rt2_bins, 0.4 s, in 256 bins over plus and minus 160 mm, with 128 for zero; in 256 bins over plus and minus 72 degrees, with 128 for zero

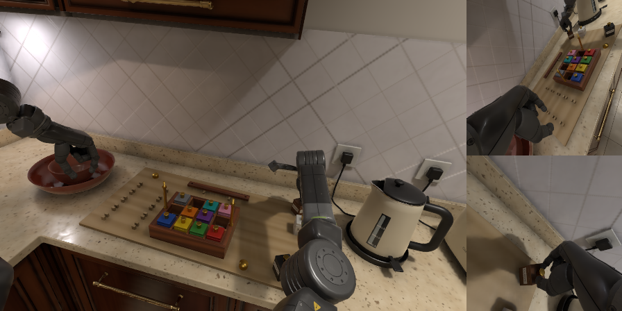R 744 -318 80, 0 -18 -98, 100 0 0, 7, tips 15 31 124, 16 61 126, 7 44 74, -10 40 66, -21 39 60. L 443 261 223, 0 0 -100, -87 50 0, 14, tips 15 -26 124, 15 -68 125, 7 -43 74, -10 -40 66, -22 -39 59. Base. Camera 46 -227 588, 85 20 -49, 28 -96 8

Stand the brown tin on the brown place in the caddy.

0 127 128 126 128 128 128 255 128 130 128 129 123 127 128 128 128 128 128 128 128 128 128 128 128 128 128 128 128 216 128 128 128 128 128 128 128 128 128 128 128 128 128 128 128 128 128 128
